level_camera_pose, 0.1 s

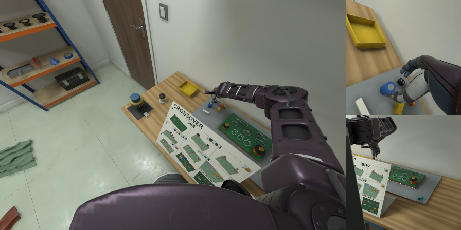R 267 594 507, 0 100 0, 27 0 96, 44, tips 13 11 104, 20 67 105, 5 67 105, -8 34 55, -18 33 50. Base. Camera 694, 0 84 54, 100 0 0
R567648377500600500527500596044t500500500i500500500m500500500r500500500l500500500 B500500500

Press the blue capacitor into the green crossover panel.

R567651377500600500527500596044l501500500
